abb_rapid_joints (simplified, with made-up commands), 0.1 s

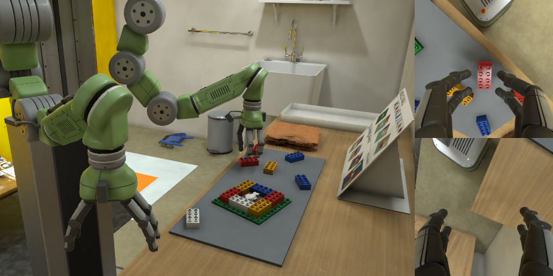R joints 14 -32 86 61 116 153 67, 431 -282 927, 0 0 -100, 82 57 0, 126, tips 18 -74 147, 18 74 147, -18 74 147, -18 -74 147. L joints 35 -21 48 90 111 159 34, 356 390 860, 0 0 -100, -75 66 0, 46, tips 18 31 146, 18 -31 146, -18 -30 147, -18 31 147. Torso joints 711. Base. Camera 880 -659 1333, -52 78 -35, 83 56 2
T_ROB_R: MoveAbsJ [13.6,-32.3,86.3,60.5,116.0,152.6,67.4], v10, fine, tool0;
T_ROB_R: g_MoveTo 126.1;
T_ROB_R: Set_thumb [18.4,-73.8,146.7];
T_ROB_R: Set_index [18.4,73.7,146.7];
T_ROB_R: Set_middle [-18.4,73.7,146.7];
T_ROB_R: Set_ring [-18.4,-73.7,146.7];
T_ROB_L: MoveAbsJ [35.1,-21.3,47.9,90.2,110.8,158.6,34.4], v10, fine, tool0;
T_ROB_L: g_MoveTo 45.9;
T_ROB_L: Set_thumb [18.3,31.0,146.4];
T_ROB_L: Set_index [18.4,-30.9,146.4];
T_ROB_L: Set_middle [-18.4,-30.5,146.8];
T_ROB_L: Set_ring [-18.4,30.5,146.5];
Set_torso [711.2];
Set_base [0.0,0.0,0.0];

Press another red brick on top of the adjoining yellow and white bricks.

T_ROB_L: MoveAbsJ [35.0,-20.5,45.7,91.1,111.9,157.3,35.6], v100, fine, tool0;
T_ROB_L: g_MoveTo 40.6;
T_ROB_L: Set_thumb [18.3,27.5,146.4];
T_ROB_L: Set_index [18.4,-27.4,146.4];
T_ROB_L: Set_middle [-18.4,-26.5,146.8];
T_ROB_L: Set_ring [-18.4,26.6,146.5];
